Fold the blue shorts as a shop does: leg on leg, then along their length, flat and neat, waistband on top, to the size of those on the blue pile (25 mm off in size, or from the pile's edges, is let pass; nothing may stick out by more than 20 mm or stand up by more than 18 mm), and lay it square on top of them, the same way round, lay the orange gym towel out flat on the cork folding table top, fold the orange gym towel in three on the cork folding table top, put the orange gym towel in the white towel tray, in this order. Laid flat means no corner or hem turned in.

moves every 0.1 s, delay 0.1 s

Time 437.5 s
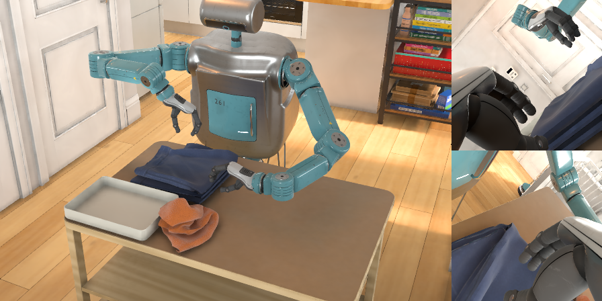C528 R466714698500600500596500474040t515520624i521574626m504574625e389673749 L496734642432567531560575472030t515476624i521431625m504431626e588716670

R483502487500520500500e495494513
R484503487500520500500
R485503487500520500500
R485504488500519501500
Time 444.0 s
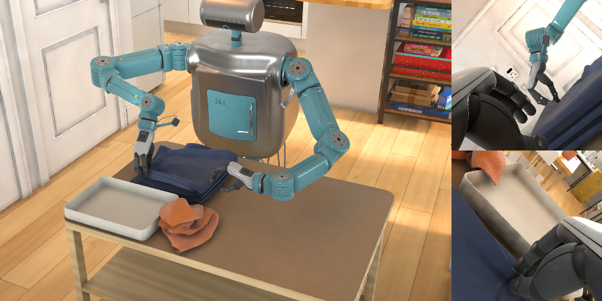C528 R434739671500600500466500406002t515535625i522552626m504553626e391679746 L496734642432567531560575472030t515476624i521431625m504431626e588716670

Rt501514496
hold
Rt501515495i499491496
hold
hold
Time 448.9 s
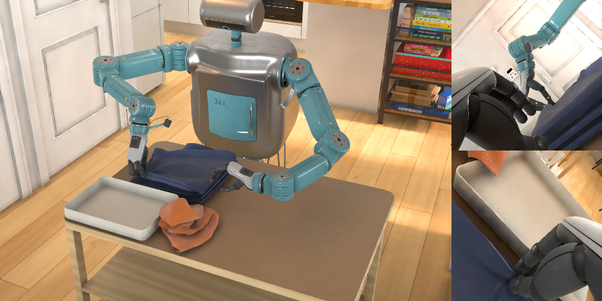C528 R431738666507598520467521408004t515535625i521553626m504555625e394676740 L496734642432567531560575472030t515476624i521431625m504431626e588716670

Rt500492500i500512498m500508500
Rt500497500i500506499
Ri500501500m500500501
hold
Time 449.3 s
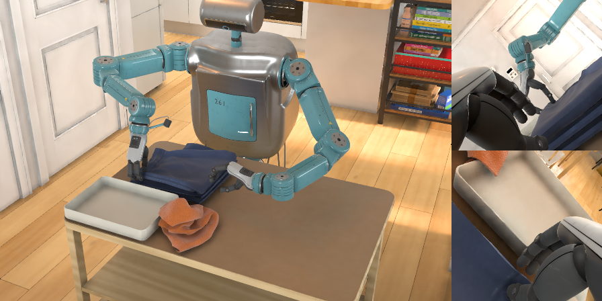C528 R431738666507598520467521408025t515527624i521567625m504567625e394676740 L496734642432567531560575472030t515476624i521431625m504431626e588716670

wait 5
R500495499499500500500
R499490499498500501500
R499484499496500501500
R500480499495499501500
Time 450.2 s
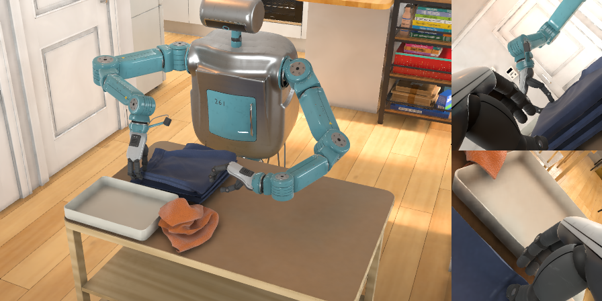C528 R431736666506598518466519408024t515527624i521566625m504566626e394675740 L496734642432567531560575472030t515476624i521431625m504431626e588716670

R501480501495493501500
R501482503496486501500
R502486508496482500500e491493517
R504488512496481500500
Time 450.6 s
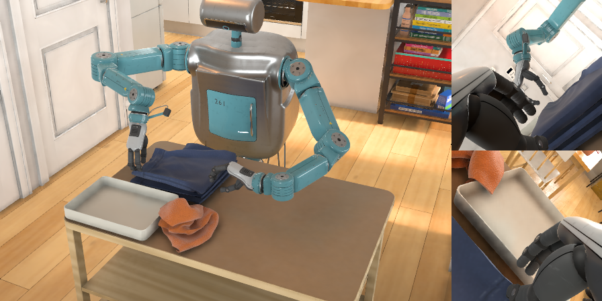C528 R431728666503599512476512404024t515527624i521566625m504566626e392673744 L496734642432567531560575472030t515476624i521431625m504431626e588716670

R505489515497481500500
R506491517497481499500
R507492519497481499500
R507493521497481500500
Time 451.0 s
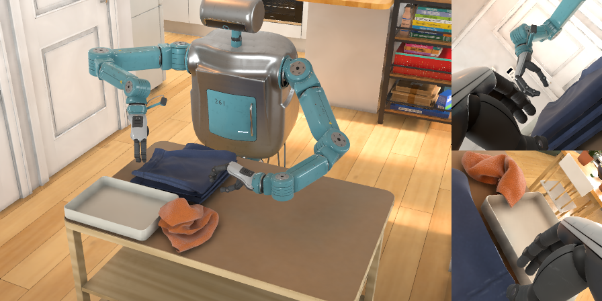C528 R433724672501600507504507400024t515527624i521566625m504566626e388672752 L496734642432567532560575472030t515476624i521431625m504431626e588716670

R507494520497481500500
R507495520497481499500
R507497519497480499500
R507498518498480499500
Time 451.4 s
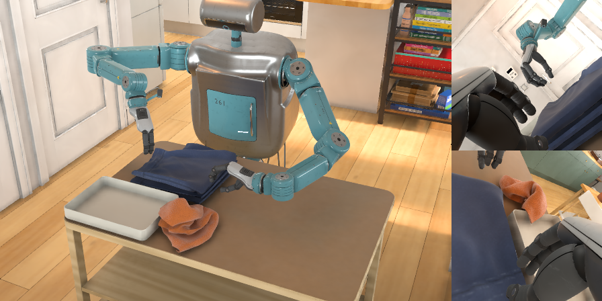C528 R436721680500600502531502405024t515527624i521566625m504566626e385672761 L496734642432567531560575472030t515476624i521431625m504431626e588716670

R507498516499481500500
R507498516500481500500e499497507
R508499516501480500500e499498505
R508498516501480500500
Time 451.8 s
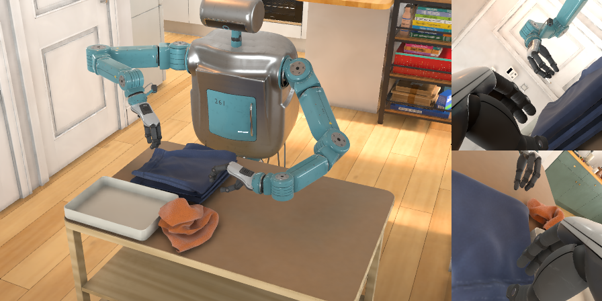C528 R439720688500600500557500418024t515527624i521566625m504566626e384673766 L496734642432567531560575472030t515476624i521431625m504431626e588716670

R508499516500480500500
R509499516500481500500
R510500516501481500500
R510499515501481500500
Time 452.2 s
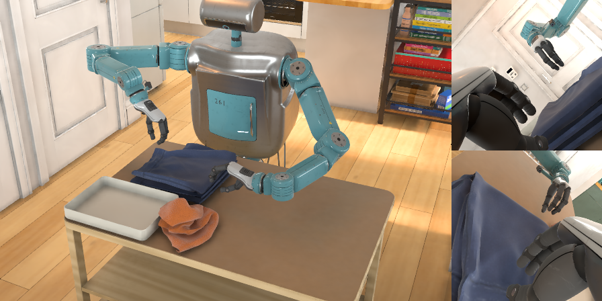C528 R443719695500600500580500440024t515527624i521566625m504566626e383674767 L496734642432567531560575472030t515476624i521431625m504431626e588716670

R508500514501483499500
R507500512500486499500
R505500509500489500500
R504500506500492500500
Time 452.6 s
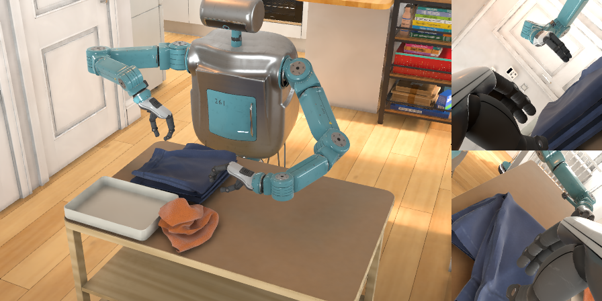C528 R447719701500600500592500461024t515527624i521566625m504566626e383675766 L496734642432567531560575472030t515476624i521431625m504431626e588716670

R502500503
hold
hold
hold
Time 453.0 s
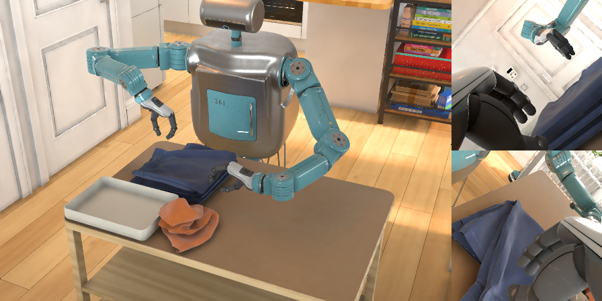C528 R448719702500600500594500465024t515527624i521566625m504566626e384675766 L496734642432567531560575472030t515476624i521431625m504431626e588716670

Rt504502501i500504501m500501500
Rt528515497i501523501m500512503
Rt546533485i503553491m499545502
Rt545550468i504559480m500563493
Rt520557458i504545477m500568474
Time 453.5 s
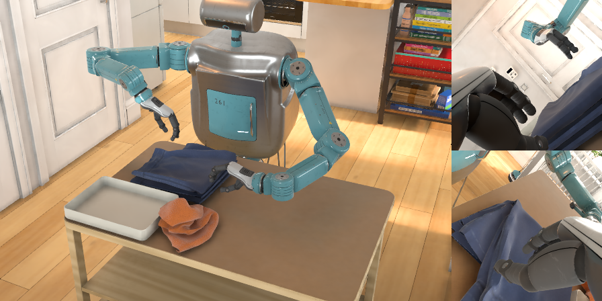C528 R448719702500600500594500465038t553548617i523605623m504596630e384675766 L496734642432567531560575472030t515476624i521431625m504431626e588716670

Rt496547462i502523483
Rt486527479i501510492
Rt492509494i501508492m501507493
Rt493503500
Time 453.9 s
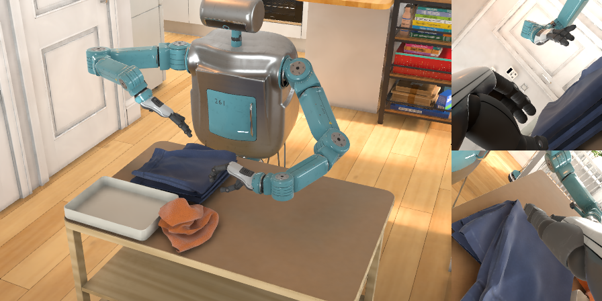C528 R448719702500600500594500465028t560602575i526639602m504651604e384675766 L496734642432567531560575472030t515476624i521431625m504431626e588716670

R502500500
R504501500500499499500t497502499
R507501500500499498500
R510502500501499496500
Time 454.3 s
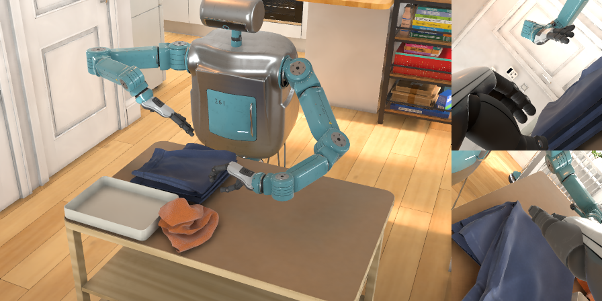C528 R449720702501600500594499466030t556604575i527644597m505654602e384676766 L496734642432567531560575472030t515476624i521431625m504431626e588716670

R514503501501499495500
R516504501500499494500t501500500e501502496
R518505501500499493500
R518506501500498493500t499500500
